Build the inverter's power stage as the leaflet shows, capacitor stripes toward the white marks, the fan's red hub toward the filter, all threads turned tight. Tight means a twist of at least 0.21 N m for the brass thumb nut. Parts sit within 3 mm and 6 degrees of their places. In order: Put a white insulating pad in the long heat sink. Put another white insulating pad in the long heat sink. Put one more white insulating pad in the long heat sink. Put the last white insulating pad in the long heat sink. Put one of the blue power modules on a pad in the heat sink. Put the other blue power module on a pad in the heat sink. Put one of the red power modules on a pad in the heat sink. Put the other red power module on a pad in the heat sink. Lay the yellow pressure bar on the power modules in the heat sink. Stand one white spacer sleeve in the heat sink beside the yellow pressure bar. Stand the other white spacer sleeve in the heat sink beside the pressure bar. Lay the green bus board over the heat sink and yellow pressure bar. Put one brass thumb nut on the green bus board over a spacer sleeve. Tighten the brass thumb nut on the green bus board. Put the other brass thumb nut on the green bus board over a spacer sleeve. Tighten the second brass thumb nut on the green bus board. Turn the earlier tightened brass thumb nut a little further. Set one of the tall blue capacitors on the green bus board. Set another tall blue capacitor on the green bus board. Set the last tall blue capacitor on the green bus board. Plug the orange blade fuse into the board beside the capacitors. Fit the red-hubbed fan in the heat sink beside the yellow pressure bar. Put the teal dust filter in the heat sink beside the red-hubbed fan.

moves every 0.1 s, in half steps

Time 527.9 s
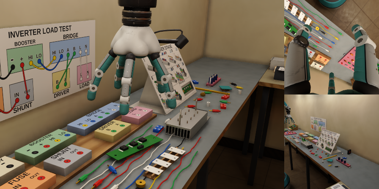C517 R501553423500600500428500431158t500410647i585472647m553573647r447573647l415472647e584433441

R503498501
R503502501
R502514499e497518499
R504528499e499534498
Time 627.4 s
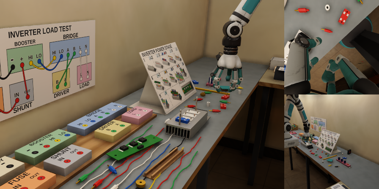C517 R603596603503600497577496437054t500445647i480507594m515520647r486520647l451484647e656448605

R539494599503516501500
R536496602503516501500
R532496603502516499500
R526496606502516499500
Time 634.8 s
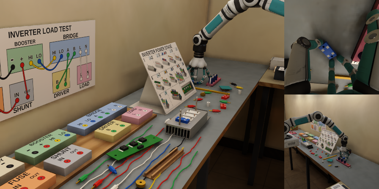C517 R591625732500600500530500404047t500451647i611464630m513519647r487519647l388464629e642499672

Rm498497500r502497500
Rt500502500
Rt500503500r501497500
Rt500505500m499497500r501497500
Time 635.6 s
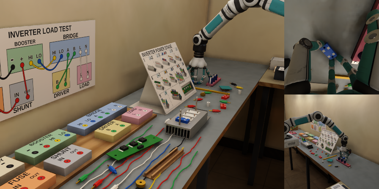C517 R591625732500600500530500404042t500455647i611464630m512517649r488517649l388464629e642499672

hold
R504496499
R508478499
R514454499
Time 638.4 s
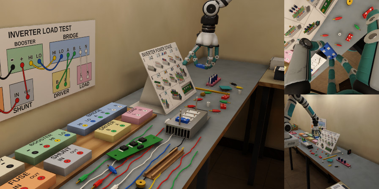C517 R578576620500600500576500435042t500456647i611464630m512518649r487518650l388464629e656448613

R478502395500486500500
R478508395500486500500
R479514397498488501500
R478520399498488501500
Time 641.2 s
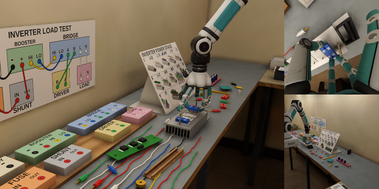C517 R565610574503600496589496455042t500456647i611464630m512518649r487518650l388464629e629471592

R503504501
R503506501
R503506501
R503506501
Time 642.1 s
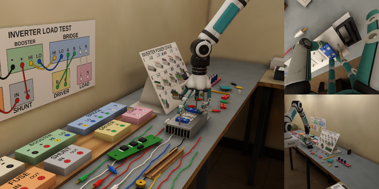C517 R565613574503600496589496455042t500456647i611464630m512518649r487518650l388464629e628472592

Rm504501500
Rt500490501m504501500r497502500
Rt500493500m502502500r498502500
Rt500497500m501503500r498502500
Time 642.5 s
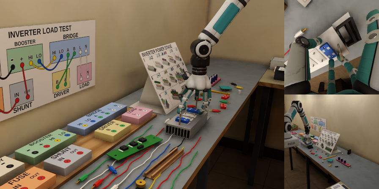C517 R565613574503600496589496455054t500445647i611464630m516519649r485520649l388464629e628473592

Rr499503500
Rt500501499m500501499
Rt500501500m499500499r500501499
Rm499499499
Rm499499499r500499499
Rm499499499r501498499
Rr501498499
Rr501498499
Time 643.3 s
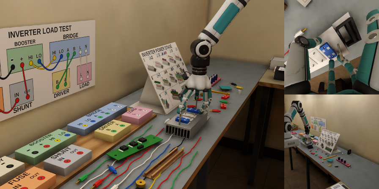C517 R565613574503600496589496455054t500445647i611464630m515520647r485521648l388464629e628472592

R503486503r501499499
R508476510500504500500
R524476527500514500500
R536484544500524500500
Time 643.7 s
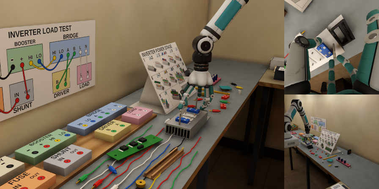C517 R568609578503600496586496449053t500445647i611464630m514520647r486520647l388464629e630469593

R543490554501530502500
R543492556501536502500
R544496552502538499500
R542502548502536499500
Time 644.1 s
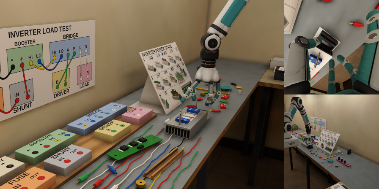C517 R576608588501600496572496430053t500445647i611464630m514520647r486520647l388464629e635463599

R539506545502536499500
R538506543503536501500
R541510540503536501500
R542510537502538499500
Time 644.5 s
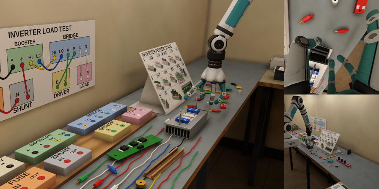C517 R585611599500600497547498412053t500445647i611464630m514520647r486520647l388464629e637461603

R541508538502538499500
R543506539502536499500
R545506538502536499500
R543508539502536499500
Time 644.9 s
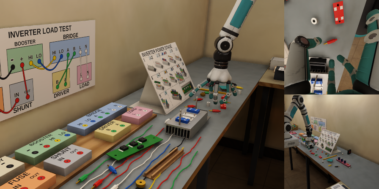C517 R594613607499600498520498402053t500445647i611464630m514520647r486520647l388464629e639459607

R543510543502536499500
R541512549502536499500
R540516553502536499500
R541522555502536499500
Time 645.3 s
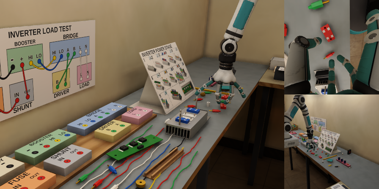C517 R602616618500600499493499400053t500445647i611464630m514520647r486520647l388464629e640458613

R536520548502528499500
R527514537502520499500
R514506520
R507502508500502500500
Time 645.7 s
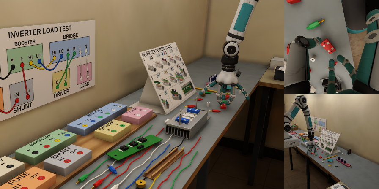C517 R607619624500600500481500402053t500445647i611464630m514520647r486520647l388464629e639460618

hold
hold
R502514499
R502528499
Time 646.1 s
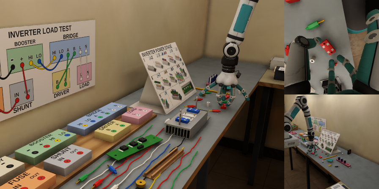C517 R607622624500600500481500402053t500445647i611464630m514520647r486520647l388464629e638461619

R501528502
R501520502
R503510501
hold
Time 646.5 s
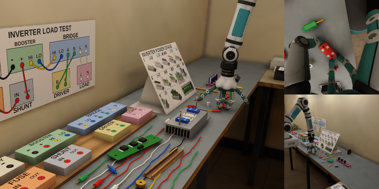C517 R607625624500600500481500402053t500445647i611464630m514520647r486520647l388464629e634465619

hold
hold
Rt500509500m498498500r502498500
hold
Rt500508499m498498500r502497500
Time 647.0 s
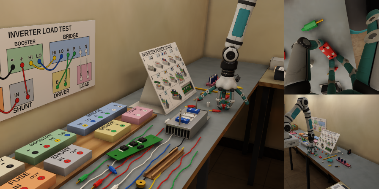C517 R607625624500600500481500402045t500452647i611464630m513518647r487518647l388464629e634465619

Rm498497500
R503500501t500503500r501497500
Rt500504500m499497500
Rt500505500m499497500r501497500
Rt500506500
Rt500507499r501497500
Rt500508498m500496500
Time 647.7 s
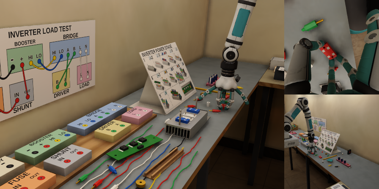C517 R607625624500600500481500402042t500455647i611464630m512517648r488517648l388464629e634465619

Rt500507498
hold
R502498499t500500499r501497500
R499488496
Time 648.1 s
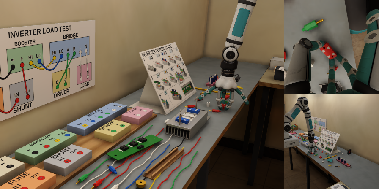C517 R607625624500600500481500402042t500454647i611464630m512517649r488517649l388464629e634464619

R492474490500496500500t500502498m499497499
R476462477500488500500t500505498
R461454462500480500500t500507498
R449450447500474500500t500508499
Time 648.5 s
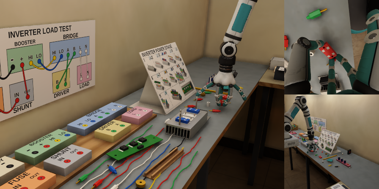C517 R602618619500600500489500401042t500454646i611464630m512516649r489516649l388464629e638460615

R441446442500468500500
R443446443500466500500
R446448444498466501500
R450452444498464501500
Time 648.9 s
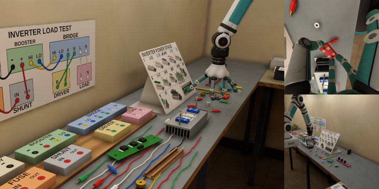C517 R589607606500600500514500401042t500455646i611464630m512517649r488517650l388464629e642457607

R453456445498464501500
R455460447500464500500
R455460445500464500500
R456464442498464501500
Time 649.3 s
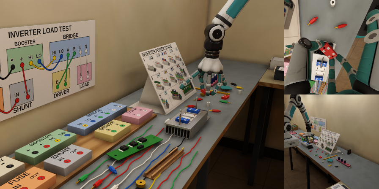C517 R578598594500600500540500408042t500455646i611464630m512517649r488517650l388464629e643456601

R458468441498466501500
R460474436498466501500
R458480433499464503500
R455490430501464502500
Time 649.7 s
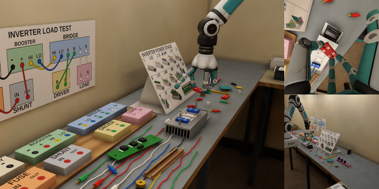C517 R570593582500600500560500420042t500455646i611464630m512517649r489517650l388464629e641459596

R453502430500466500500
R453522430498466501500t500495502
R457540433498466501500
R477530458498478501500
